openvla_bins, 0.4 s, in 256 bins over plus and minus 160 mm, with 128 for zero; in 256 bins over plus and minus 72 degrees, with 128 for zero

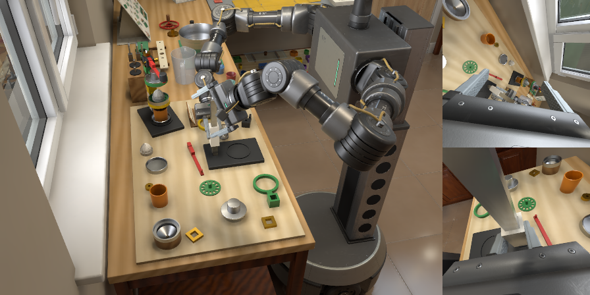R -25 -46 1514, 16 95 -25, -98 13 -13, 31. L -43 -91 1174, -65 26 71, -44 -90 -7, 110. Base. Camera 1046, -2 -77 -63

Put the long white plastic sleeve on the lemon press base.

128 151 147 128 128 128 50 128 128 128 128 128 128 255 128 128 128
